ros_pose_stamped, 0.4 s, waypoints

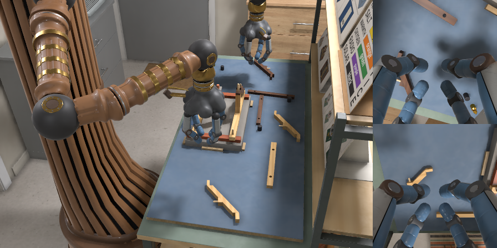R 544 -336 221, 0 0 -100, 70 71 0, 28, tips 0 -24 179, 23 0 178, 0 24 179, -24 0 179. L 631 323 136, 0 -5 -100, -35 -94 5, 37, tips 0 28 179, 28 -1 179, 1 -28 179, -28 0 179. Base. Camera 759 -1334 1052, -21 76 -61, 97 22 -5
right_pose: {position: {x: 0.5436, y: -0.3363, z: 0.2213}, orientation: {x: -0.381, y: -0.924, z: -0.002, w: 0.000}}
right_gripper: {position: 0.0283}
right_thumb: {thumb_x: 0.0000, thumb_y: -0.0243, thumb_z: 0.1794}
right_index: {index_x: 0.0234, index_y: 0.0000, index_z: 0.1784}
right_middle: {middle_x: 0.0000, middle_y: 0.0235, middle_z: 0.1788}
right_ring: {ring_x: -0.0239, ring_y: 0.0002, ring_z: 0.1790}
left_pose: {position: {x: 0.6305, y: 0.3233, z: 0.1361}, orientation: {x: 0.984, y: -0.176, z: 0.003, w: 0.024}}
left_gripper: {position: 0.0366}
left_thumb: {thumb_x: 0.0000, thumb_y: 0.0280, thumb_z: 0.1786}
left_index: {index_x: 0.0280, index_y: -0.0005, index_z: 0.1791}
left_middle: {middle_x: 0.0005, middle_y: -0.0283, middle_z: 0.1787}
left_ring: {ring_x: -0.0277, ring_y: 0.0000, ring_z: 0.1786}
base: {forward: 0.0000, left: 0.0000, turn_left: 0.000}

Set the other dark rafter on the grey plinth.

right_pose: {position: {x: 0.5438, y: -0.3358, z: 0.2217}, orientation: {x: -0.381, y: -0.924, z: -0.002, w: 0.001}}
right_thumb: {thumb_x: 0.0000, thumb_y: -0.0242, thumb_z: 0.1793}
right_index: {index_x: 0.0237, index_y: 0.0001, index_z: 0.1786}
right_middle: {middle_x: 0.0001, middle_y: 0.0235, middle_z: 0.1785}
right_ring: {ring_x: -0.0238, ring_y: 0.0002, ring_z: 0.1784}
left_pose: {position: {x: 0.6436, y: 0.4699, z: 0.0942}, orientation: {x: 0.997, y: -0.077, z: 0.002, w: -0.001}}
left_gripper: {position: 0.0364}
left_index: {index_x: 0.0278, index_y: -0.0005, index_z: 0.1791}
left_middle: {middle_x: 0.0004, middle_y: -0.0284, middle_z: 0.1787}
left_ring: {ring_x: -0.0281, ring_y: -0.0001, ring_z: 0.1787}
